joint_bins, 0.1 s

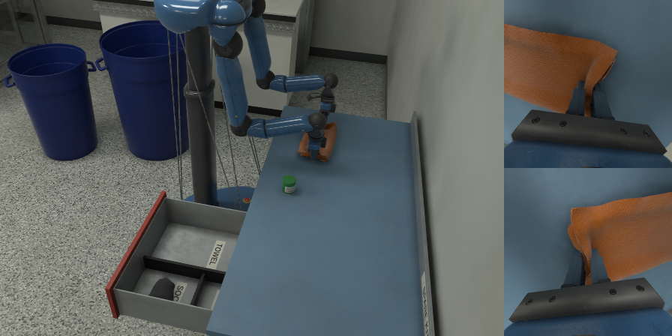R joints -5 3 104 16 -103 12, 451 -124 211, 2 27 -96, 5 96 27, 16. L joints -5 6 100 16 -105 6, 464 121 211, -1 -27 -96, 6 96 -27, 16. Torso joints 734. Base. Camera 515 -1802 1458, -16 76 -63, 97 22 2

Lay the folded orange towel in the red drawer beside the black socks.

125 129 128 126 127 130 23 125 128 129 125 128 130 23 128 128 128 128
